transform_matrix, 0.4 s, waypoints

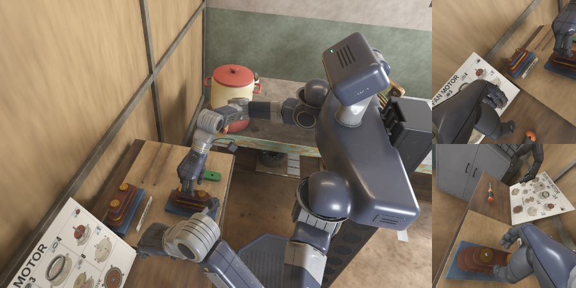R 431 63 138, 0 0 -100, 33 94 0, 40, tips 15 19 124, 24 74 126, 7 74 126, -10 40 66, -22 39 60. L 438 333 215, -1 -1 -100, -94 33 0, 40, tips 15 -19 124, 21 -74 126, 4 -74 126, -12 -75 122, -27 -76 110. Base. Camera 269 640 912, 12 -72 -69, -98 -20 4
right matrix: -0.944 0.331 -0.001 0.431 0.331 0.944 -0.001 0.063 0.001 -0.001 -1.000 0.138; gripper: 0.040; thumb: 0.015 0.019 0.124; index: 0.024 0.074 0.126; middle: 0.007 0.074 0.126; ring: -0.010 0.040 0.066; little: -0.022 0.039 0.060
left matrix: -0.333 -0.943 -0.006 0.438 -0.943 0.333 -0.006 0.333 0.008 0.004 -1.000 0.215; gripper: 0.040; thumb: 0.015 -0.019 0.124; index: 0.021 -0.074 0.126; middle: 0.004 -0.074 0.126; ring: -0.012 -0.075 0.122; little: -0.027 -0.076 0.110
base: 0.000 0.000 0.000

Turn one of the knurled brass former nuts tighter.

right matrix: -0.997 -0.072 -0.004 0.405 -0.072 0.997 -0.005 0.063 0.005 -0.005 -1.000 0.137; thumb: 0.015 0.019 0.125; index: 0.023 0.074 0.126; little: -0.021 0.039 0.059
left thumb: 0.016 -0.019 0.124
